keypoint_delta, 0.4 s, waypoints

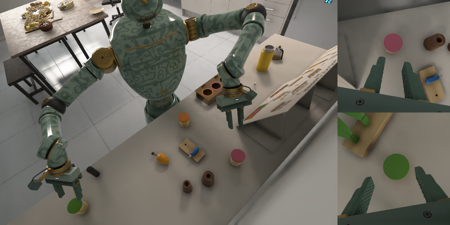R -465 636 145, -8 87 -48, -99 -2 14, 68. L 179 563 359, 11 87 -49, -98 -1 -22, 29. Base. Camera 762, -11 78 61, 99 14 0

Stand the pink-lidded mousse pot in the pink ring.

R492559474512499498488499502 L507571458449500488548501508 B500500500
